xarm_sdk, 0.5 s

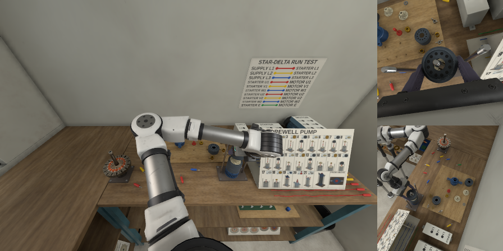R 694 -111 176, 56 16 -81, 25 -97 -1, 69. Base. Camera 255 21 624, 78 19 -59, 24 -97 0
arm.set_servo_cartesian([694.1, -110.5, 176.3, -179.0, -35.5, 13.9])
arm.set_gripper_position(534)
base.move(0.0, 0.0, 0.0)

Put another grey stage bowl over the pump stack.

arm.set_servo_cartesian([693.7, -110.7, 128.7, -179.7, -35.5, 14.3])
arm.set_gripper_position(650)
base.move(-0.2, -0.1, 0.0)
